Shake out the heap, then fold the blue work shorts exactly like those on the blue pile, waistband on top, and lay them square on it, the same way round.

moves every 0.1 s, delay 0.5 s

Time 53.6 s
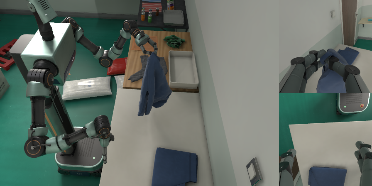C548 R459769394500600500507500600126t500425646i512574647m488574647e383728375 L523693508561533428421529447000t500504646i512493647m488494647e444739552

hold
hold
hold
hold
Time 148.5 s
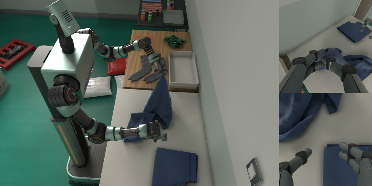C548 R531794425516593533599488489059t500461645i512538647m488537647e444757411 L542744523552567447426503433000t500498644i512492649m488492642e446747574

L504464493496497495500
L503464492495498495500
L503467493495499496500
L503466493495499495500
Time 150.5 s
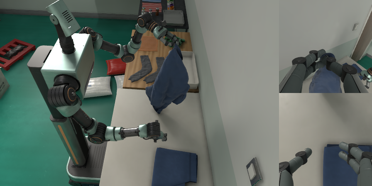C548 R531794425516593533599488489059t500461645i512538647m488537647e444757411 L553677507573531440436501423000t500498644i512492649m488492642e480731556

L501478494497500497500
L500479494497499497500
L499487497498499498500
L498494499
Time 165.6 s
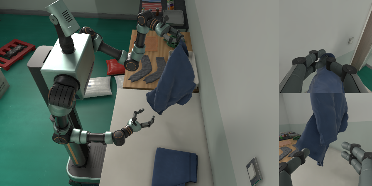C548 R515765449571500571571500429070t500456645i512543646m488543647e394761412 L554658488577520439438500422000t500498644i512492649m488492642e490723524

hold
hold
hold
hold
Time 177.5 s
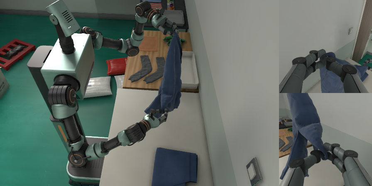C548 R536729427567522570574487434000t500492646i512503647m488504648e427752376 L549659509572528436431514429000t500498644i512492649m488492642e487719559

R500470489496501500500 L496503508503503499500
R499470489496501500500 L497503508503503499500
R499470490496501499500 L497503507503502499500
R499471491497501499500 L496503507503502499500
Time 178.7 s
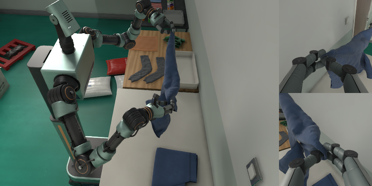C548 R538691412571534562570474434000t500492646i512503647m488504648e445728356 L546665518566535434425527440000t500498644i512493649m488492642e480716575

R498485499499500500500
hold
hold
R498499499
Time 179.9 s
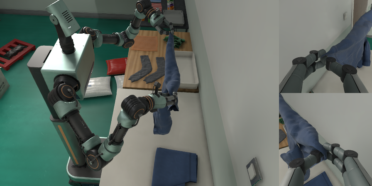C548 R538675409572538558569469434000t500492646i512503647m488504648e458720359 L546668521564538434423531444000t500498644i512493649m488492642e478717578

B490542500
B494527500
hold
hold
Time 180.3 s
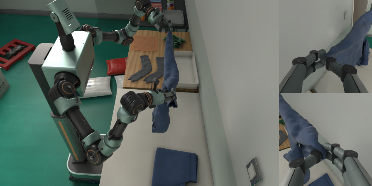C548 R537676418572538558569470434000t500492646i512503647m488504648e456720371 L544667530564538434423531444000t500498644i512493649m488492642e475716590

hold
hold
hold
hold
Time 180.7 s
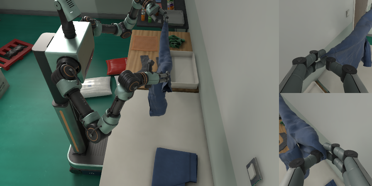C548 R533674443572539557569468435000t500492646i512503647m488504648e453720389 L540668555564537433424530443000t500498644i512493649m488492642e473717608

hold
hold
hold
hold
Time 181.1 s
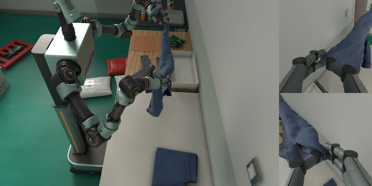C548 R534676436572538558569470434000t500492646i512503647m488504648e453720388 L542668548564538434423531444000t500498644i512493649m488492642e473717607

R498499499
hold
hold
hold
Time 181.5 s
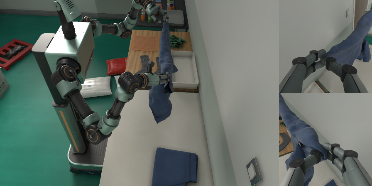C548 R534675440572538558569469435000t500492646i512503647m488504648e453720389 L541668552564538434424531443000t500498644i512493649m488492642e473717608

hold
hold
hold
hold
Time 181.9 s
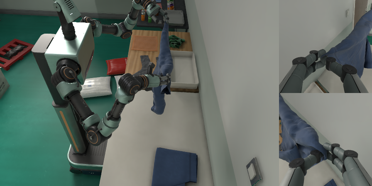C548 R534675439572538558569469434000t500492646i512503647m488504648e453720389 L541668550564538434423531444000t500498644i512493649m488492642e473717608

hold
hold
hold
hold
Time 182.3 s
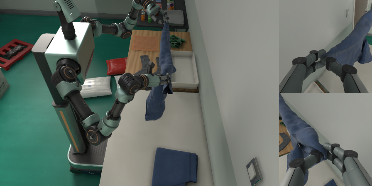C548 R534675439572538558569469434000t500492646i512503647m488504648e453720389 L541668551564538434423531444000t500498644i512493649m488492642e473717608

hold
hold
hold
hold
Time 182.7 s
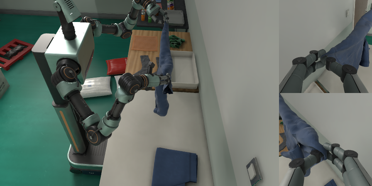C548 R534675439572538558569469434000t500492646i512503647m488504648e453720389 L541668551564538434423531444000t500498644i512493649m488492642e473717608

hold
hold
hold
hold
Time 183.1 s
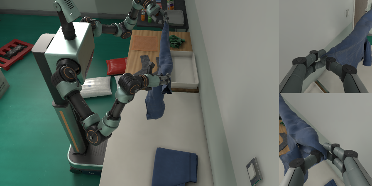C548 R534675439572538558569469434000t500492646i512503647m488504648e453720389 L541668551564538434423531444000t500498644i512493649m488492642e473717608

hold
hold
hold
hold
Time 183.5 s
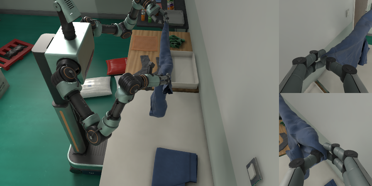C548 R534675439572538558569469434000t500492646i512503647m488504648e453720389 L541668551564538434423531444000t500498644i512493649m488492642e473717608

hold
hold
hold
hold
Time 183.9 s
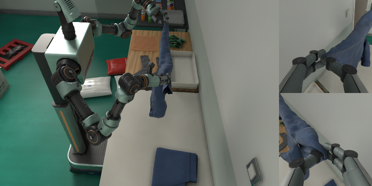C548 R534675439572538558569469434000t500492646i512503647m488504648e453720389 L541668551564538434423531444000t500498644i512493649m488492642e473717608

hold
hold
hold
hold
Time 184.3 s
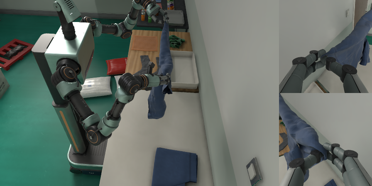C548 R534675439572538558569469434000t500492646i512503647m488504648e453720389 L541668551564538434423531444000t500498644i512493649m488492642e473717608

hold
hold
hold
hold
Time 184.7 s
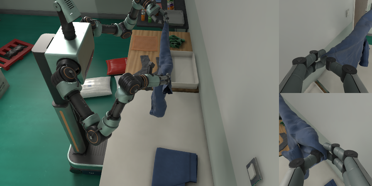C548 R534675439572538558569469434000t500492646i512503647m488504648e453720389 L541668551564538434423531444000t500498644i512493649m488492642e473717608

hold
hold
hold
hold
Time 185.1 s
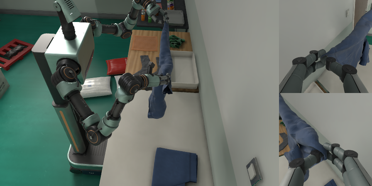C548 R534675439572538558569469434000t500492646i512503647m488504648e453720389 L541668551564538434423531444000t500498644i512493649m488492642e473717608

hold
hold
hold
hold
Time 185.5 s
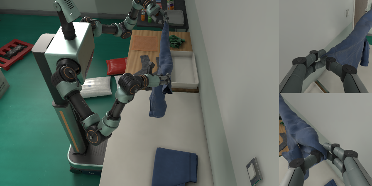C548 R534675439572538558569469434000t500492646i512503647m488504648e453720389 L541668551564538434423531444000t500498644i512493649m488492642e473717608

hold
hold
hold
hold
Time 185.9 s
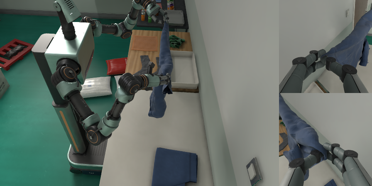C548 R534675439572538558569469434000t500492646i512503647m488504648e453720389 L541668551564538434423531444000t500498644i512493649m488492642e473717608

hold
hold
hold
hold
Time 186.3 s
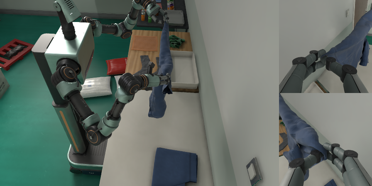C548 R534675439572538558569469434000t500492646i512503647m488504648e453720389 L541668551564538434423531444000t500498644i512493649m488492642e473717608

hold
hold
hold
hold
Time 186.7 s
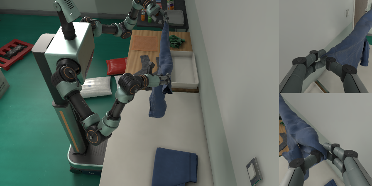C548 R534675439572538558569469434000t500492646i512503647m488504648e453720389 L541668551564538434423531444000t500498644i512493649m488492642e473717608

hold
R498505500 L498491497499500499500
R498511499499500500500 L498483493498499499500
R498516498498500500500 L497477490497499499500
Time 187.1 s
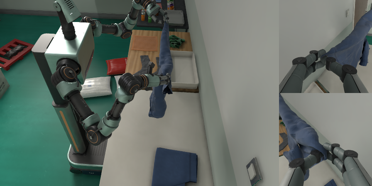C548 R534675439572538558569469434000t500492646i512503647m488504648e453720389 L541668551564538434423531444000t500498644i512493649m488492642e473717608

R498518498498500500500 L497475488497498499500
R498519498498500500500 L497474488497498498500
R498519498498500500500 L497474489497499498500
R498517499498500500500 L497476490497499498500
R502510500498500500500 L501477492497499499500
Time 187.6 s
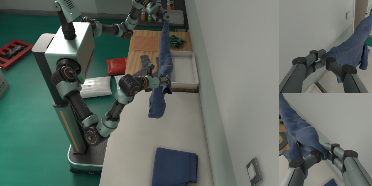C548 R534678439572539557569469435000t500492646i512503647m488504648e451722388 L541664549565536433424530442000t500498644i512493649m488492642e476715605

R518486498 L518466495498499499500
R533464497 L532457497
R526470499 L526470498
R508490502 L508491500
